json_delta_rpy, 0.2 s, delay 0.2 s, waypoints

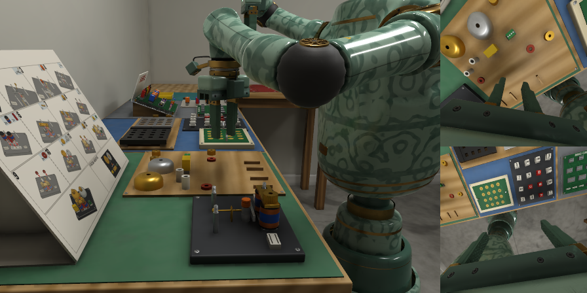R 332 -245 302, 0 0 -100, 0 -100 0, 110. L 436 147 92, 0 1 -100, -78 -63 -1, 34. Base. Camera 488 893 266, -6 -96 -27, -100 6 1

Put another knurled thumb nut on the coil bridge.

{"right": {"position": {"x": -0.5, "y": 0.2, "z": 0.1}, "rotation": {"roll": 0.1, "pitch": 0.0, "yaw": 0.0}}, "left": {"position": {"x": 14.8, "y": -91.0, "z": -10.0}, "rotation": {"roll": -0.6, "pitch": 0.1, "yaw": 31.1}}, "base": {"forward": -0.2, "left": 0.2, "turn_left": 0.0}}
